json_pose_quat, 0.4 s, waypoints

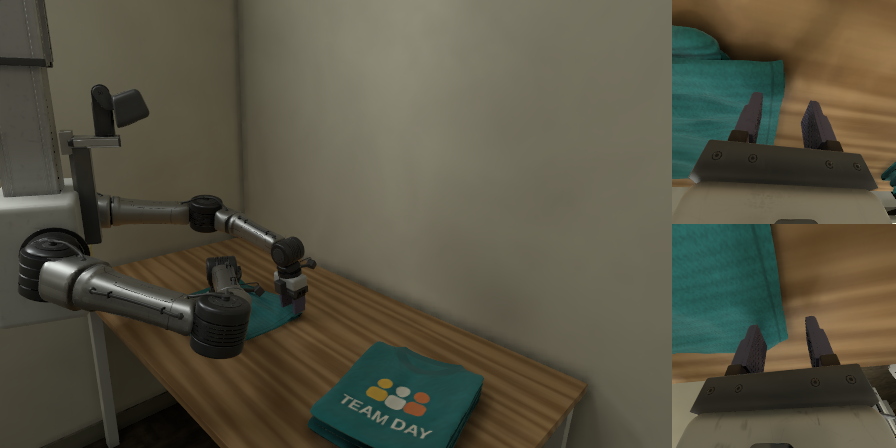R 393 -142 56, 0 1 -100, 32 -95 -1, 50. L 610 -70 56, 9 1 -100, 32 -95 2, 50. Base. Camera 204 -1237 690, 40 87 -29, 91 -41 3
{"right": {"position": [0.393, -0.142, 0.056], "rotation": [0.006, -0.986, -0.164, 0.000], "gripper": 0.050}, "left": {"position": [0.610, -0.070, 0.056], "rotation": [0.002, 0.985, 0.165, 0.046], "gripper": 0.050}, "base": [0.000, 0.000, 0.000]}

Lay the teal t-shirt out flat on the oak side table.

{"right": {"position": [0.387, -0.140, 0.021], "rotation": [0.016, -0.986, -0.164, 0.002]}, "left": {"position": [0.612, -0.061, 0.021], "rotation": [-0.015, 0.986, 0.164, 0.002]}}
